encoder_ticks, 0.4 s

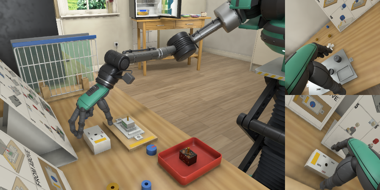R joints 51 33 -35 67 37 -60 16, 666 -292 61, -1 1 -100, 100 -1 -1, 93, tips 15 -8 124, 24 99 127, 6 102 125, -10 40 66, -22 39 60. L joints 22 26 0 131 25 -105 18, 456 247 210, 0 0 -100, -100 0 0, 96, tips 15 12 123, 21 -106 124, 4 -106 125, -13 -107 122, -28 -104 102. Torso joints 254. Base. Camera 849 259 420, -51 -76 -41, -83 56 -2
2629,2422,1646,2811,2470,1371,2235,93,15,-8,124,24,99,127,6,102,125,-10,40,66,-22,39,60,2294,2343,2044,3542,2332,848,2250,96,15,12,123,21,-106,124,4,-106,125,-13,-107,122,-28,-104,102,254,0,0,2048

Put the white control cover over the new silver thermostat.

2609,2403,1641,2767,2459,1423,2225,59,15,15,124,23,87,126,6,81,125,-10,40,66,-21,39,60,2294,2343,2044,3542,2332,848,2250,96,15,12,123,21,-106,124,4,-106,125,-13,-107,122,-28,-104,102,254,0,0,2048
